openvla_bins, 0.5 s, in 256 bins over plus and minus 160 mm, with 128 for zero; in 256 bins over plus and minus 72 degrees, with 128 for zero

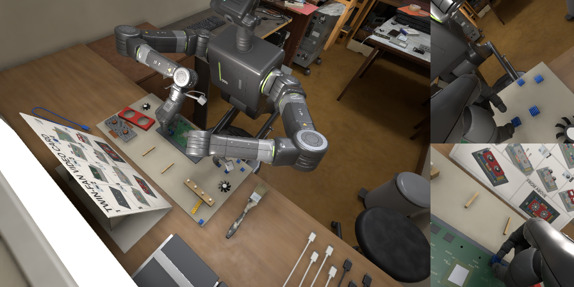R -180 -53 855, -9 58 81, -66 57 -48, 1, tips 15 35 124, 16 58 125, 7 45 62, -10 43 56, -22 42 51. L 19 61 796, -8 58 81, -65 58 -48, 10, tips 15 -29 124, 15 -64 125, 7 -44 74, -9 -40 66, -21 -39 60. Base. Camera 1531, 9 -58 -81

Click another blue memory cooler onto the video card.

126 131 135 127 131 131 0 128 128 128 128 128 128 128 128 128 128 128 128 128 128 128 128 128 128 128 128 128 26 128 128 128 128 128 128 128 128 128 128 128 128 128 128 128 128 128 128
